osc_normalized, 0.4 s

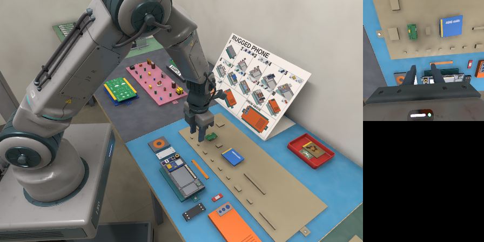R 461 208 903, 0 0 -100, 49 -87 0, 39. Base. Camera 378 -395 1523, 3 74 -68, 100 -5 0

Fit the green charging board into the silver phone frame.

[0.336, 0.324, -0.063, 0.000, 0.000, -0.014, 0.29, 0.000, 0.000, 0.000]
